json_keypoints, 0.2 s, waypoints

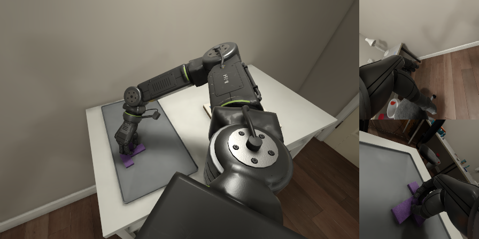R 422 -301 831, 0 0 -100, 0 100 0, 15, tips 13 26 104, 19 54 105, 5 55 105, -8 34 55, -18 33 50. L 283 412 1055, 0 0 -100, -100 0 0, 81, tips 13 10 103, 18 -89 104, 3 -90 105, -11 -90 102, -24 -88 86. Base. Head -61 46. Camera 91 -70 1365, 34 -61 -72, -87 -49 0
{"right": {"points": [421.6, -300.6, 950.5, 421.7, -318.2, 830.5, 421.7, -283.0, 830.5], "thumb": [13.1, 26.4, 103.7], "index": [19.5, 53.6, 104.9], "middle": [5.1, 54.9, 104.6], "ring": [-8.3, 33.5, 54.8], "little": [-17.9, 32.7, 49.5]}, "left": {"points": [282.4, 412.5, 1175.3, 232.4, 412.3, 1055.1, 333.0, 412.2, 1055.4], "thumb": [12.7, 10.4, 103.3], "index": [17.7, -89.0, 104.3], "middle": [3.4, -89.5, 105.2], "ring": [-10.5, -90.1, 102.1], "little": [-23.6, -87.9, 85.7]}, "base": [0.0, 0.0, 0.000], "head": [-1.064, 0.803]}

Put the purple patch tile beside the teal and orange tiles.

{"right": {"points": [422.3, -300.2, 947.8, 422.6, -319.3, 827.8, 422.6, -281.1, 827.8], "thumb": [12.7, 24.1, 104.6], "index": [19.5, 54.7, 105.6], "middle": [5.1, 55.2, 105.3], "ring": [-9.0, 33.6, 55.7], "little": [-17.9, 32.7, 50.5]}, "left": {"points": [282.3, 412.4, 1175.2, 232.4, 412.2, 1055.1, 333.0, 412.1, 1055.4]}, "base": [-0.1, 0.0, 0.000]}
